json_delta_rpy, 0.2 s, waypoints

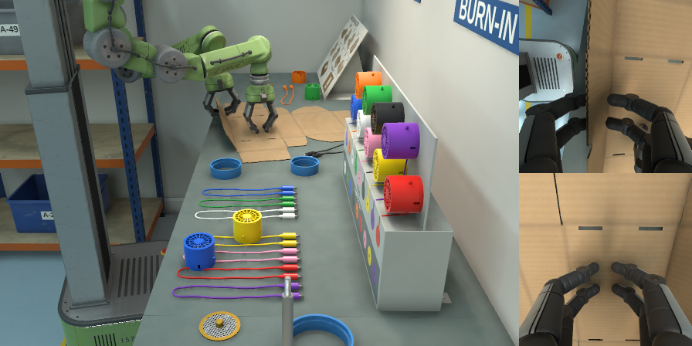R 500 -29 18, 1 0 -100, -100 0 -1, 16, tips 19 -16 147, 18 16 146, -18 17 146, -18 -17 147. L 394 61 40, 13 0 -99, 99 1 13, 12, tips 18 9 131, 18 -19 131, -18 -20 132, -18 8 131. Base. Camera 217 -1596 608, 16 89 -43, 98 -18 -2

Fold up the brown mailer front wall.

{"right": {"position": {"x": -2.2, "y": -1.4, "z": -5.5}, "rotation": {"roll": -0.2, "pitch": 0.5, "yaw": 0.0}, "grip": 0.15, "thumb": {"thumb_x": 0.0, "thumb_y": 0.1, "thumb_z": 0.0}, "index": {"index_x": 0.0, "index_y": 2.8, "index_z": 0.9}, "middle": {"middle_x": 0.0, "middle_y": 2.9, "middle_z": 1.9}, "ring": {"ring_x": 0.0, "ring_y": -0.7, "ring_z": 0.0}}, "left": {"position": {"x": 3.0, "y": -1.3, "z": -4.6}, "rotation": {"roll": 0.1, "pitch": 2.3, "yaw": 0.0}, "grip": 0.06, "thumb": {"thumb_x": 0.0, "thumb_y": -2.1, "thumb_z": 0.0}, "index": {"index_x": 0.0, "index_y": 2.8, "index_z": -1.2}, "middle": {"middle_x": 0.0, "middle_y": 2.2, "middle_z": -0.6}, "ring": {"ring_x": 0.0, "ring_y": -3.5, "ring_z": 0.0}}}
